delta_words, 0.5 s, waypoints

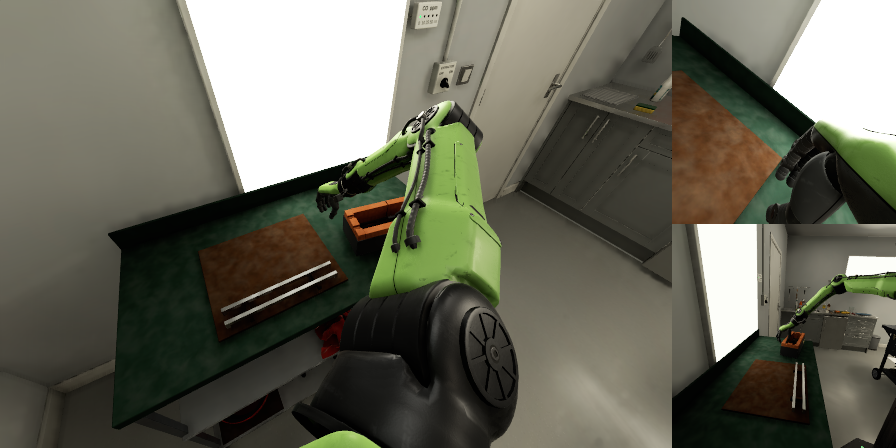R -29 583 645, -9 100 0, -67 -6 74, 28, tips 15 25 125, 21 68 126, 4 68 126, -12 69 122. Base. Head -60 45. Camera 750, 0 70 71, 100 0 0

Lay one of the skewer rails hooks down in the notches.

R left 119 down 3 near 115 tipnear 3 cw 3 open 1t500500500i500500500m500500500r500500500 B500500500
